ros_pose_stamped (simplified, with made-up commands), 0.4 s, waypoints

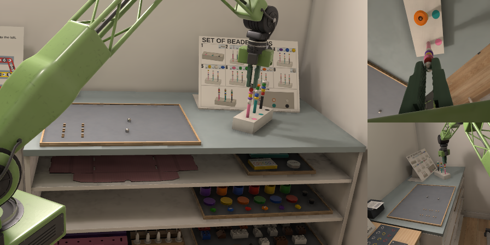R 951 -326 155, 0 0 -100, 0 -100 0, 12. Base. Camera -543 -702 579, 86 36 -35, 41 -91 8
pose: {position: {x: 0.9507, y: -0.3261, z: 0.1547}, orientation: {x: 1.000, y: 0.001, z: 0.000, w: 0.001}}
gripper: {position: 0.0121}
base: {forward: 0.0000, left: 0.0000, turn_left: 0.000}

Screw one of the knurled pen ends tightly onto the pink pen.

pose: {position: {x: 0.9517, y: -0.3257, z: 0.1536}, orientation: {x: 0.948, y: -0.320, z: 0.000, w: -0.003}}
gripper: {position: 0.0100}
